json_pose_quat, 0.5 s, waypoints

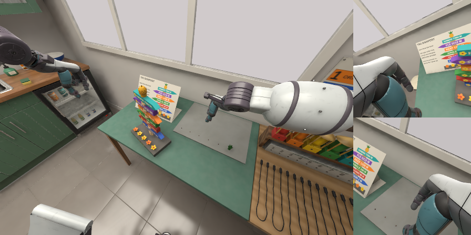R 614 -54 303, 1 23 -97, 100 -8 -1, 23, tips 22 27 153, 22 88 154, 8 54 92. L 510 568 438, 0 0 -100, -98 -18 0, 26, tips 22 -26 153, 22 -90 155, 9 -55 93. Base. Head 12 46. Camera 133 17 751, 68 15 -71, 22 -98 0
{"right": {"position": [0.614, -0.054, 0.303], "rotation": [0.082, -0.732, -0.672, -0.082], "gripper": 0.023, "thumb": [0.022, 0.027, 0.153], "index": [0.022, 0.088, 0.154], "middle": [0.008, 0.054, 0.092]}, "left": {"position": [0.510, 0.568, 0.438], "rotation": [0.002, 0.768, -0.641, 0.000], "gripper": 0.026, "thumb": [0.022, -0.026, 0.153], "index": [0.022, -0.090, 0.155], "middle": [0.009, -0.055, 0.093]}, "base": [0.000, 0.000, 0.000], "head": [0.218, 0.795]}

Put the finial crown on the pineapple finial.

{"right": {"position": [0.613, -0.206, 0.172], "rotation": [0.125, -0.717, -0.674, -0.124], "thumb": [0.021, 0.027, 0.154], "index": [0.022, 0.088, 0.155], "middle": [0.008, 0.055, 0.094]}, "head": [0.217, 0.795]}
